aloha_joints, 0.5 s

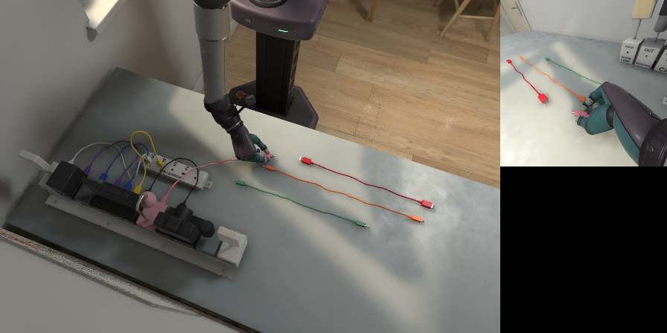R joints 3 66 1 105 -76 -49 67, 482 163 799, -27 60 -75, 91 41 0, 0, tips 16 36 123, 16 59 124, 7 44 63, -10 41 57, -22 41 52. Torso joints 733. Base. Camera 969 316 1797, -39 -17 -90, -37 93 -1
[0.061, 1.149, 0.013, 1.826, -1.322, -0.862, 1.165, 0.00, 0.016, 0.036, 0.123, 0.016, 0.059, 0.124, 0.007, 0.044, 0.063, -0.010, 0.041, 0.057, -0.022, 0.041, 0.052, 0.733, 0.000, 0.000, 0.000]

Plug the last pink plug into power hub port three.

[-0.022, 0.916, -0.129, 1.812, -1.631, -0.761, 1.174, 0.00, 0.018, 0.053, 0.117, 0.019, 0.042, 0.118, 0.006, 0.045, 0.063, -0.011, 0.043, 0.055, -0.021, 0.041, 0.052, 0.733, 0.000, 0.000, 0.000]
